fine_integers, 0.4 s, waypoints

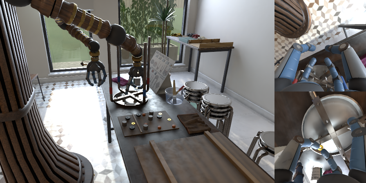R 682 182 81, 1 0 -100, -59 81 0, 14, tips 0 -16 162, 121 0 174, 0 17 162, -127 0 172. L 392 294 109, 0 0 -100, -27 96 0, 52, tips 0 36 179, 36 0 179, 0 -35 179, -36 0 179. Base. Camera 301 -1199 685, 24 88 -40, 96 -26 1
68180,18221,8144,-9646,29825,-32,1379,0,-1625,16246,12103,-18,17395,-11,1714,16240,-12735,-30,17210,39177,29363,10895,-4261,31077,-15,5194,0,3614,17917,3578,18,17893,-49,-3540,17853,-3563,-5,17873,0,0,0

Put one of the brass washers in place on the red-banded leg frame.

68120,18153,6947,-9648,29830,-33,0,0,-1391,16085,12111,-17,17388,-29,1342,15991,-13288,-27,16802,39179,29368,10896,-4261,31075,-4,5226,0,3620,17915,3569,23,17898,-48,-3573,17865,-3544,-12,17878,-8,-4,2
